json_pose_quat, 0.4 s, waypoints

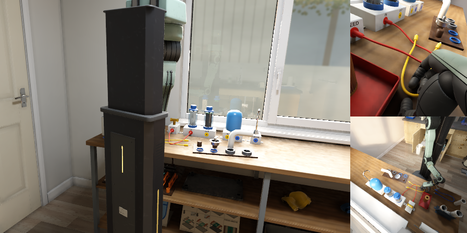R 433 326 -1, 33 15 -93, 42 -91 0, 12, tips 22 34 129, 23 78 130, 8 53 90, -13 48 80. Base. Camera -767 -609 542, 82 53 -23, 55 -84 4
{"arm": {"position": [0.433, 0.326, -0.001], "rotation": [0.039, -0.960, -0.214, -0.179], "gripper": 0.012, "thumb": [0.022, 0.034, 0.129], "index": [0.023, 0.078, 0.130], "middle": [0.008, 0.053, 0.090], "ring": [-0.013, 0.048, 0.080]}, "base": [0.000, 0.000, 0.000]}

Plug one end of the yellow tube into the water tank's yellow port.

{"arm": {"position": [0.433, 0.326, -0.002], "rotation": [0.040, -0.960, -0.214, -0.179], "gripper": 0.007, "thumb": [0.022, 0.038, 0.129], "index": [0.024, 0.073, 0.130], "middle": [0.008, 0.053, 0.089], "ring": [-0.013, 0.049, 0.079]}}
